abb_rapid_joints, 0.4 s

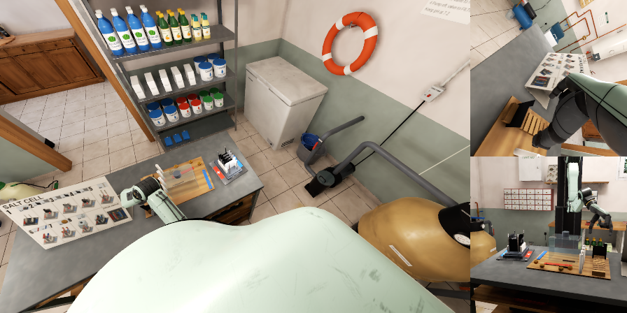R joints -4 6 108 21 -77 -65, 605 109 171, 36 -18 -92, 44 90 -1, 64, tips 19 -1 149, 20 112 150, 8 52 90, -14 48 79. Torso joints 831. Base. Camera 84 -48 940, 43 -39 -82, -67 -74 0
MoveAbsJ [-4.4,5.9,108.3,21.3,-77.0,-65.4], vmax, fine, tool0;
g_MoveTo 63.9;
Set_thumb [18.9,-0.7,148.8];
Set_index [19.8,112.1,150.0];
Set_middle [8.1,52.4,89.5];
Set_ring [-13.5,48.4,79.4];
Set_torso [830.6];
Set_base [0.0,0.0,0.0];

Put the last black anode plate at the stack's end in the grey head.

MoveAbsJ [-2.4,6.4,102.2,28.4,-75.6,-77.9], vmax, fine, tool0;
g_MoveTo 64.2;
Set_thumb [18.9,-0.6,148.8];
Set_index [19.9,112.0,150.0];
Set_middle [8.1,52.7,88.8];
Set_ring [-13.5,48.5,78.7];
